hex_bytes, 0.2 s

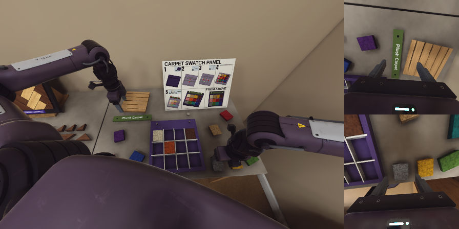R 225 536 129, 1 100 0, 100 -1 2, 75. L -279 494 422, 0 100 0, -7 0 100, 85. Base. Head 22 55. Camera 1435, 0 82 58, 100 0 0

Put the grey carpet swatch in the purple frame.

7FD8048208008008005288008008008008008003B4800800800800800
